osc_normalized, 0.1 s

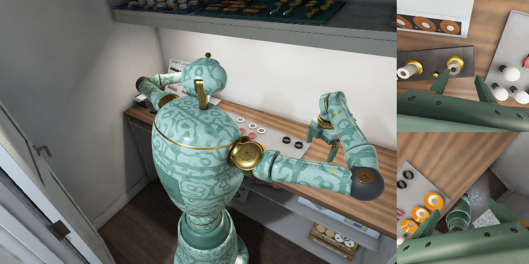R 370 -335 1087, -2 0 -100, -39 -92 1, 110. L 370 455 952, -1 -1 -100, 10 -100 1, 58. Base. Camera -375 -602 1772, 44 64 -63, 77 -63 -10

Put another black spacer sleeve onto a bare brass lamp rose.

[0.000, 0.000, 0.000, 0.000, 0.000, 0.000, -1.00, 0.059, -0.139, 0.000, 0.003, 0.001, -0.059, -0.06, 0.000, 0.000, 0.000]
